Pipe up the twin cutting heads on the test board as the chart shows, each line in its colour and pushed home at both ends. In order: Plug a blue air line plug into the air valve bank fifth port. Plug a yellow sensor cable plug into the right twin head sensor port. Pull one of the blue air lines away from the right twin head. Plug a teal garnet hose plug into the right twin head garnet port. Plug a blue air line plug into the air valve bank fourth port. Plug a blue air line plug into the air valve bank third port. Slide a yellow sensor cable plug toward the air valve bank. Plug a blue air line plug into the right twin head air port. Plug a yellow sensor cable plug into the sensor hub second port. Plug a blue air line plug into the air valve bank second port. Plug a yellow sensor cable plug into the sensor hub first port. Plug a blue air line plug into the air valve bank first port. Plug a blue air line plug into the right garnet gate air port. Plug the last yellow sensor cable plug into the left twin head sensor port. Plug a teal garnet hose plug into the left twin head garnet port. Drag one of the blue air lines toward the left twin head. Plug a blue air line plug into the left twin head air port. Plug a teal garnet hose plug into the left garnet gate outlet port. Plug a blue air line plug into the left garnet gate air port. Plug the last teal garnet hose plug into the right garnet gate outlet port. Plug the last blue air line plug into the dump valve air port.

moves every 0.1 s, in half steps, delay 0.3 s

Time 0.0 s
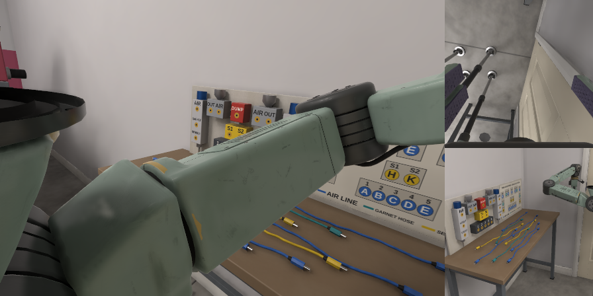C517 R579540242500600500588500453120e542510319

hold
R504500514e490494511
R508500534497502499500e471484528
R512502569493504499500e438466553
R513504606491506499500e405456573
R510502644489508496500e389488587
R502504671489510494500e374514591
R487504686489510490500e359526587
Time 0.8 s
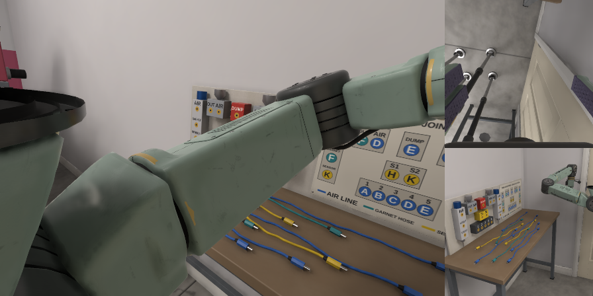C517 R581541255500600496587498451120e530504328

R471502691491510489500e353532574
R455502678494510485500e357542557
R442502678496510485500e348528542
R424502672499510483500e342524527
R409500663501508482500e347538514
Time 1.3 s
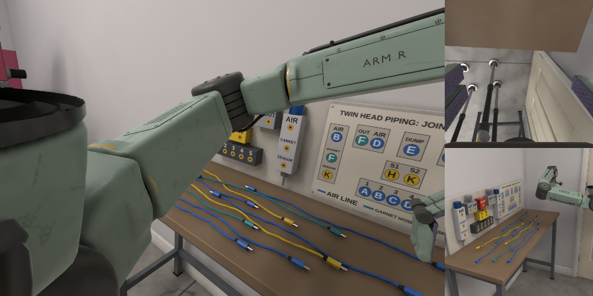C517 R578541296507599487582487444120e503509345

R393500657505508481500e350552501
R384500646507508482500e357550487
R373500635512506482500e349526469
R362498625514506483500e352520455
R350496612517506484500
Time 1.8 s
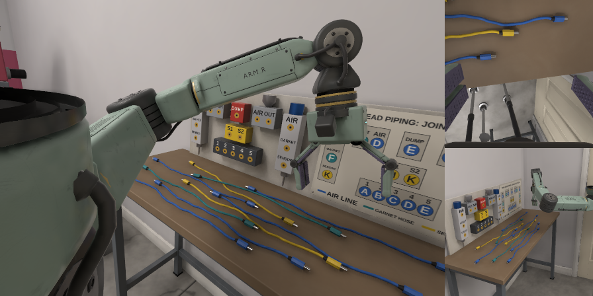C517 R553542342525596486573472437120e456522351

R339498602519506483500
R332498585520504487500e375540423
R328498570523504488500e375514406
R321494555527504491500e383516396
R316496542527502493500e403538396
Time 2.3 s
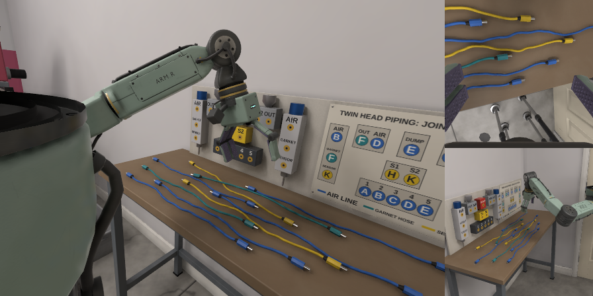C517 R514541370539592498565471430120e421532336

R316494527529502496500e421546397
R313496511530502500500e433550394
R320494497529500503500e434524383
R344496487526500504500e445508387
R382496483519500505500e465508413
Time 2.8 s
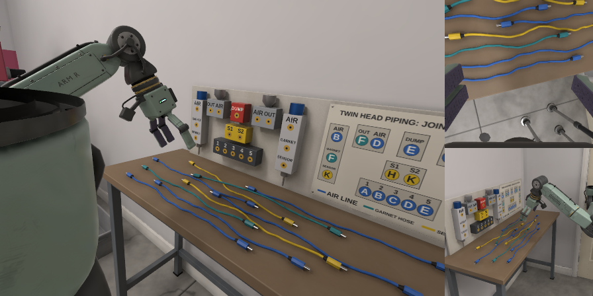C517 R472540380545588516561483423120e400538315

R418498485515500504500e480510443
R455498491e492510471
Re499506492
hold
hold
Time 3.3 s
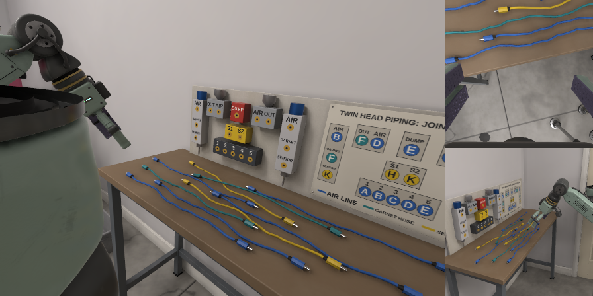C517 R439539376543584533561499421120e389543290

hold
hold
hold
B501503499
B504509496
B506515494
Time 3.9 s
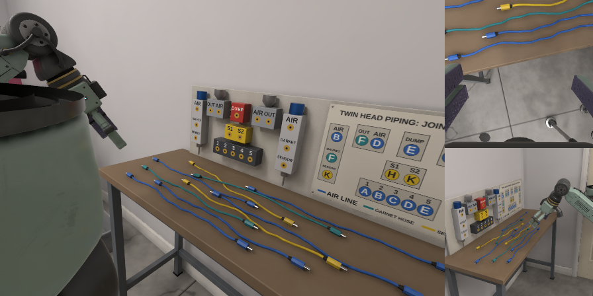C517 R438539376543584533561500421120e389544289

B509521491
B511526490
B513531487
B515535486
B516538484
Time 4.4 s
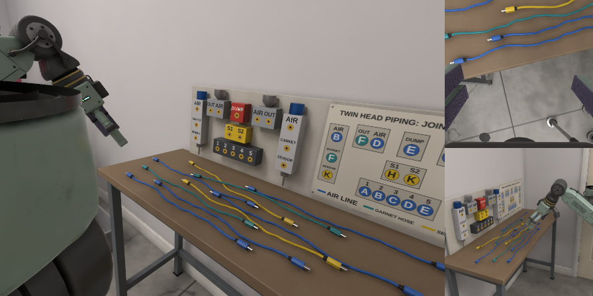C517 R437539382544584532560500420120e386544295

B518541483
B519543482
B519544482
B519544482
B519543482
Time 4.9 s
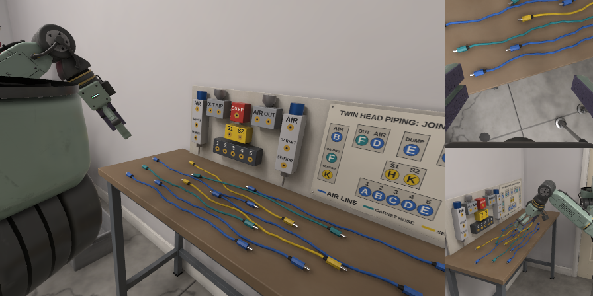C517 R433539400545584529555500416120e377544318

B519543482
B517540484
B516538485
B514533487
B512529488
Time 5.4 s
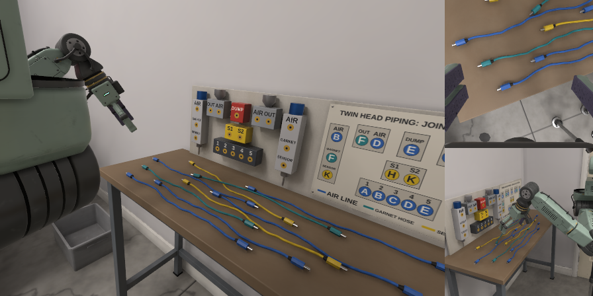C517 R431539420547584526549499413120e369544341

B510523490
B508519492
B505513495
B503507497
hold
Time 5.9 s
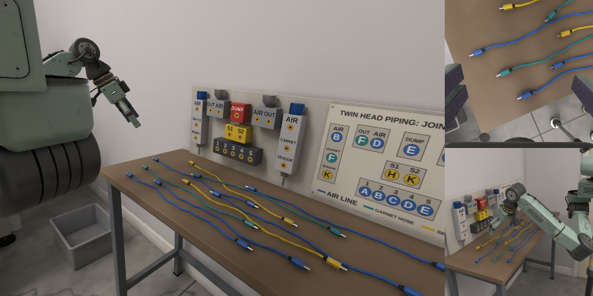C517 R429539432548584524546499411120e365544356

hold
hold
hold
E498500
E486500
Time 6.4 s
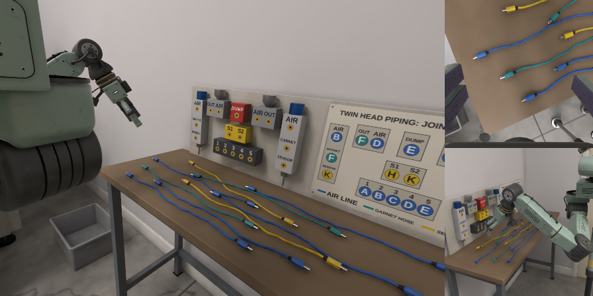C517 R430539434548584524545500411120e364544358

E470501
E463501
E471501
hold
hold
hold
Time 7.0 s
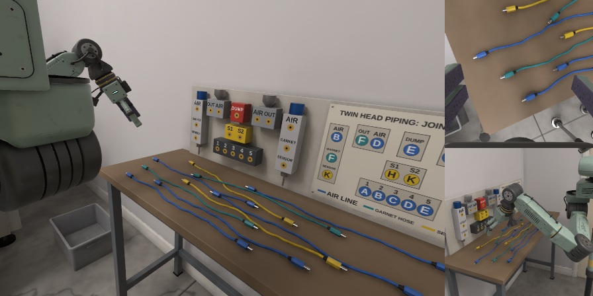C517 R429539434548584524545500411120e364544358

hold
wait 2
R514502498500498500460
R531504493500496500460
R557510489499486501460
R576516485497472506460
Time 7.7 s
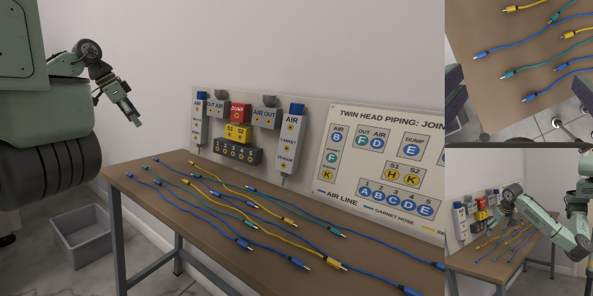C517 R430539434548584525546499411119e364544358

R593518483495460507460e510472526
R600520482494452505460e518458538
R601520481491444505460e529446552
R600520479491440505460e542440567
R593518480490440504460e554436575
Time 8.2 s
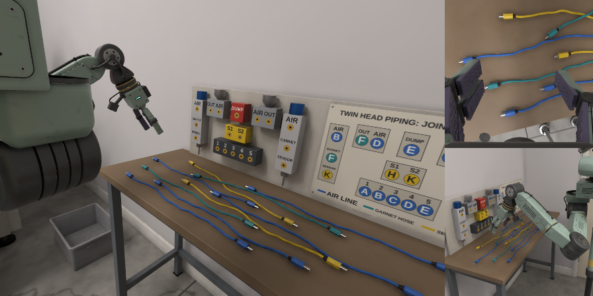C517 R447542431539586532564499423082e366542362

R591518482491438502463e573434580
R587516483490438501500e581436577
R589518482489438499500e591422571
R584516483489438499500e595418560
R589518482487436498500e608426556
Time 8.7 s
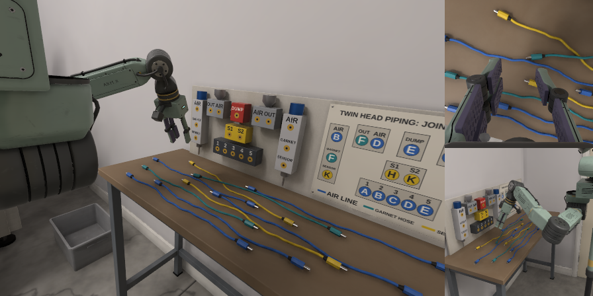C517 R472548426516591540594498466037e378526379

R587518483489438497500e608426542
R589518482490438495500e612440536
R590518480490438495500e616468535
R592520479490438492500e613494532
R593522480492440491500e611506526
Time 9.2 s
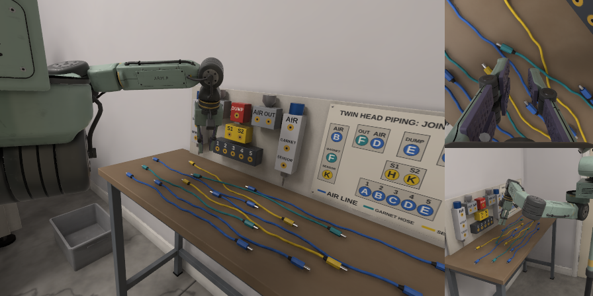C517 R494552421496594533598497521023e404507394

R600522479493442493500e610506519
R604526478493446493500
R607530478495452491500
R596538480499466493500
R577544484500478494500
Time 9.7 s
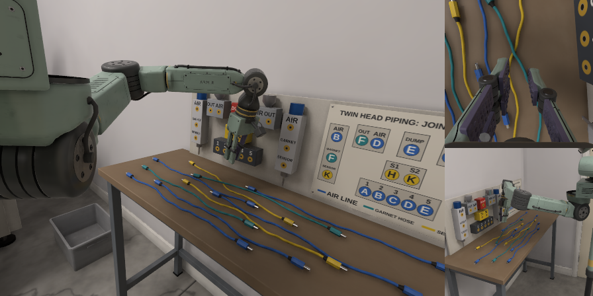C517 R519558416486597520573496568023e434504402

R549544491e543520499
R519538497500498497500
R503522500
hold
hold
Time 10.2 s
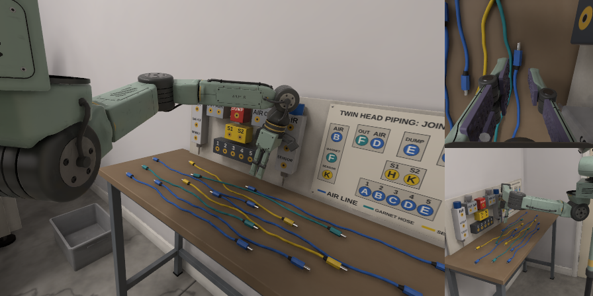C517 R538568412485598515555495583023e456510403

hold
R484502512500502500500
R472506523500504500500
R465508529500504500500
R466508528500506500500
R466514528500506500500e466504504
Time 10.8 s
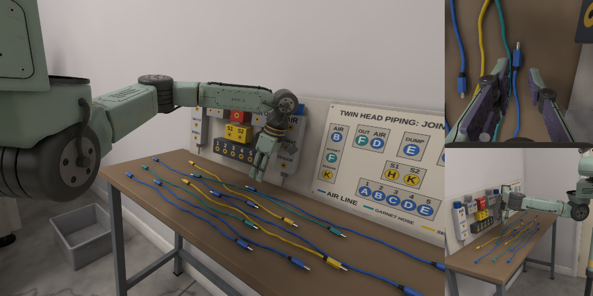C517 R536570414486598516556495583023e453511403

R467522530500506500500e467504503
R466530531500504500500
R469534525500504500500
R478532517
R493526507500502500500
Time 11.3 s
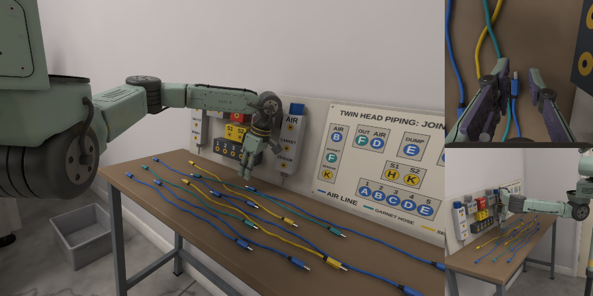C517 R528574421487598516560494580023e445513404

R500516500
hold
R500500500
hold
hold
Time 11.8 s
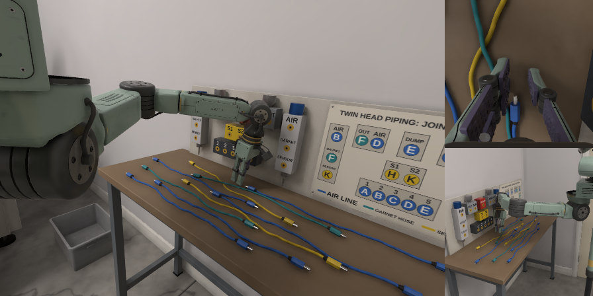C517 R524580424487598516561495579023e442516405

R500504500
R500510500
R500514500
R500512500
R500512500
R500500500
hold
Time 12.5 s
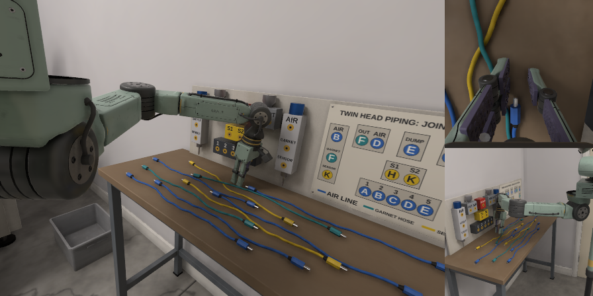C517 R524582424487598516561495579023e442517405

hold
hold
hold
hold
R506500492499500501500
R512498486
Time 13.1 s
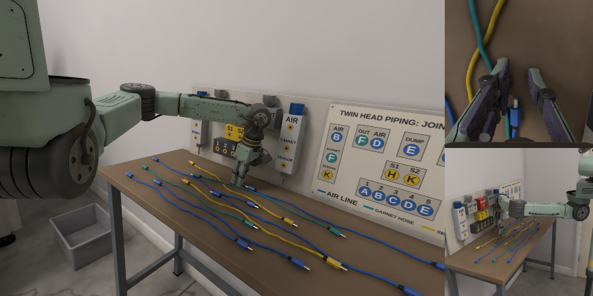C517 R524582424487598516561495579023e442517405

R521498478499500501500
R525500474499500501500
R531502469496500504500
R536502468494500505500
R536500468497500500500e537494496
R530500470501500499500e524496497
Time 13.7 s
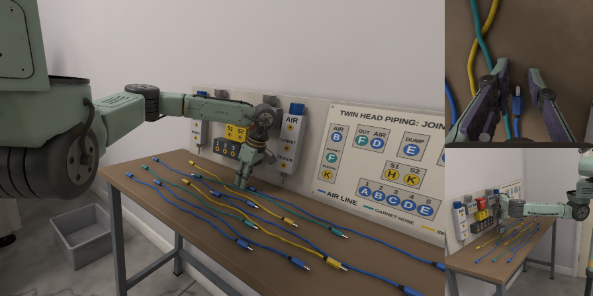C517 R528582420486598515561496579023e446518405

R522500474e521496497
R518504478499500501500
R510504488
R504504496
R500504500
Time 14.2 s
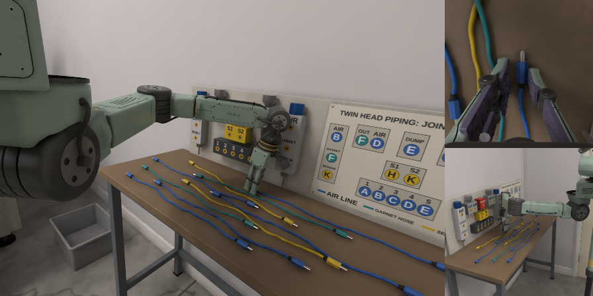C517 R536582412485598514561498579023e454518404

hold
hold
R500504500500500500477
hold
hold
hold
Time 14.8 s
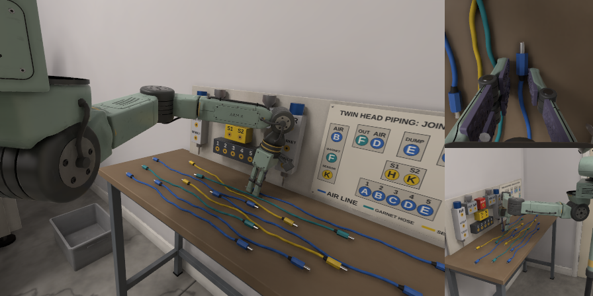C517 R537582411484598513561499579023e456518404

hold
hold
hold
hold
R499496499
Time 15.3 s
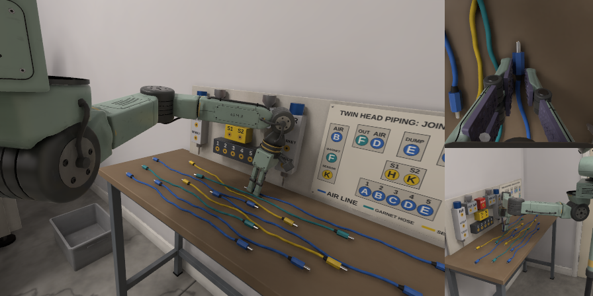C517 R537582411484598513561500579014e456518404

R495484494
R489470491500508500500
R486458488500524500500
R483456491500540500500
R480456493500552500500e465474500
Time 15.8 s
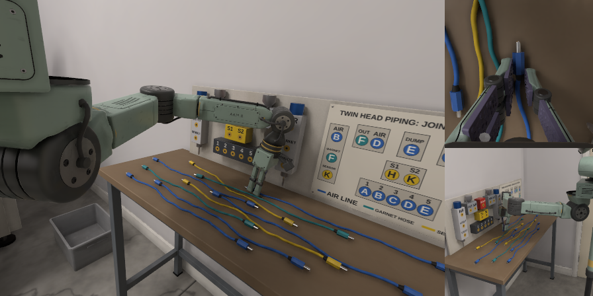C517 R537581410484598513561499579013e456518404

R476462497499558501500e456476499
R473466500499562501500e453482499
R473474503499562501500e453490499
R473476503500562500500
R473478503500560500500
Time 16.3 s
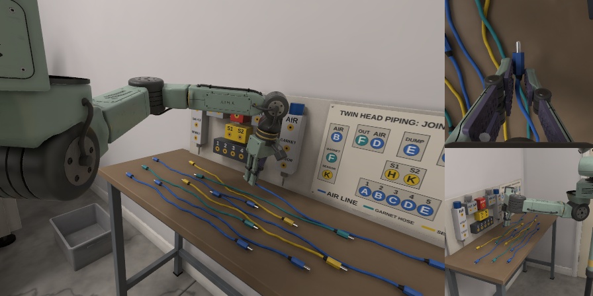C517 R531570408491598518588499548013e445511404

R471478504500560500500
R471480507500560500500
R468480510501562501500e445500493
R468480513501562501500e447502492
R469478517499562501500e449508492
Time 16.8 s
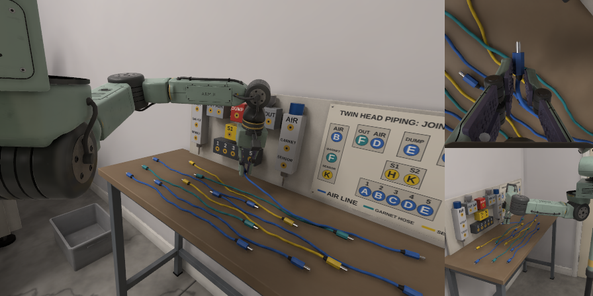C517 R525564409501598521600499501013e435511404

R478488526499556501500e459514494
R495500537500548500500
R511512536500532500500
R518516532501518501500
R515512519
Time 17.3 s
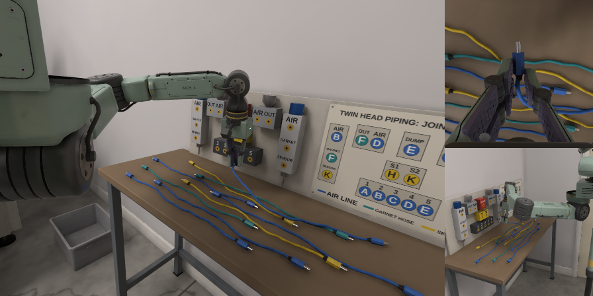C517 R517559414511598517584500446013e421514402

R508506509
hold
hold
hold
hold
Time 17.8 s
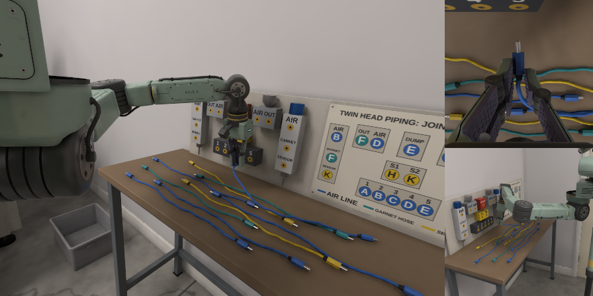C517 R520562419513598516578500437013e423516403

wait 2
R508500512
R517500522500502500500
R523500528500504500500
R521500527501504499500
R517500522
R513500518
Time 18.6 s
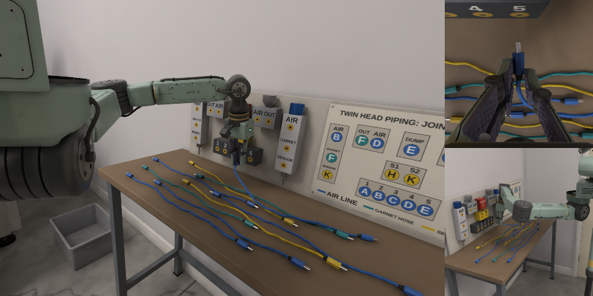C517 R522562421513598516577500437013e425517403

R509500513500500500500
R508500509e506494500
hold
hold
hold
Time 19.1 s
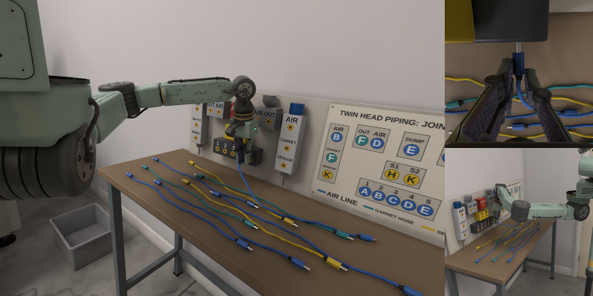C517 R526562426513598515576500435013e430517404

R505500509501500499500
R508500512
R511500515503500497500
R511502515
R512502516
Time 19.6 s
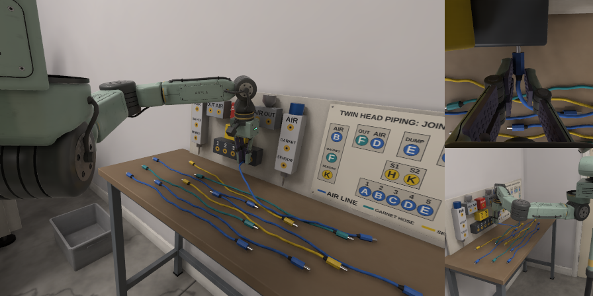C517 R527562427513598516576500435013e430517404

R513502518
R508502512503500497500
hold
hold
R504500504503500497500
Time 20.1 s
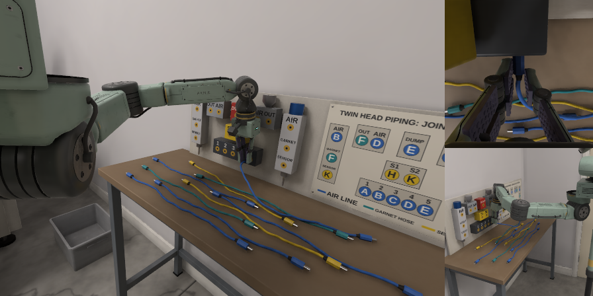C517 R528562429513598516576500435013e432517404

R499500499501500499500
R497500497
R497498497500500500500
hold
hold
R500500500500500500500
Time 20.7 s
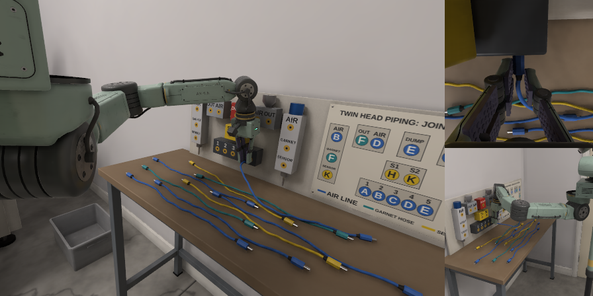C517 R528562429514598516576500435013e431517404

hold
hold
hold
R499500499500500500510
hold
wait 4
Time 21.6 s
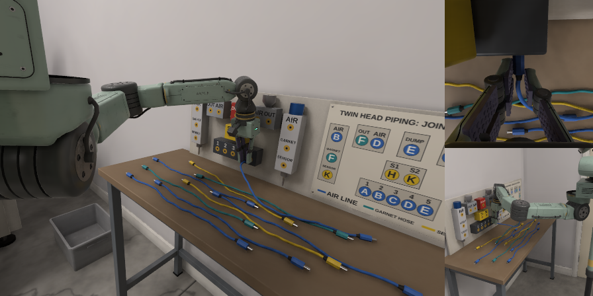C517 R528562429514598516576500435013e431517404

hold
hold
R499494499
R493482493
R483470481
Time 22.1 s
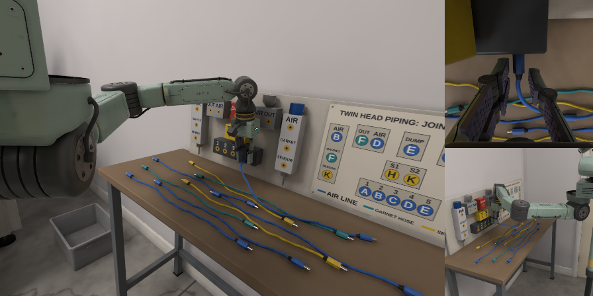C517 R528562428514598516576500435024e431517404

R469462463
R469464442499506501500
R489480423497522503500e485488495
R514496414496540504500e508494500
R531506421496554504500e527506506
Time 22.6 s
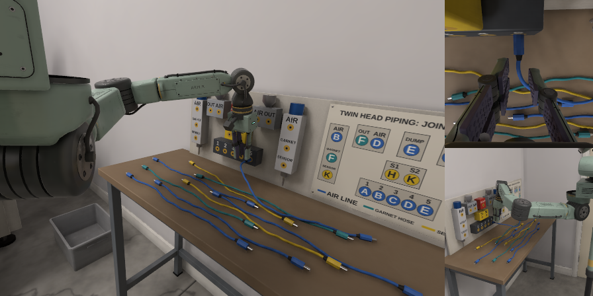C517 R523556423514598517576500435024e428515404

R537510434497562506500e536510507
R538510441497564506500
R539510445495564507500
R538508449497564506500
R538510452500562506500
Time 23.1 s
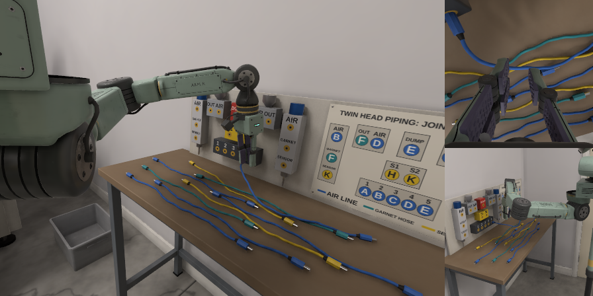C517 R529556403515599507538501408024e432515404

R535510452500562506500e548504502
R536512451500562506500
R538512452500562506500
R541514450503564506500
R542518445503562506500e567506493
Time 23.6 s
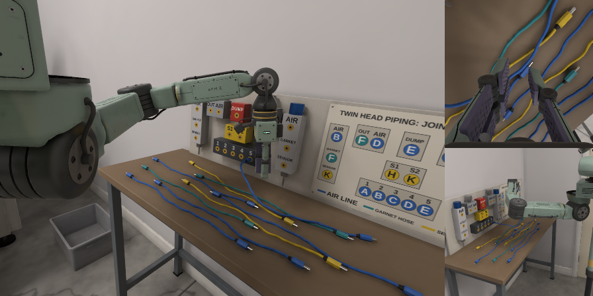C517 R539558390511599498483500401024e445518405

R544524444504558504500e563506492
R541534450503548503500e559510490
R530540462501532501500e540518493
R515540478501516501500e521518497
R506532492e506514500
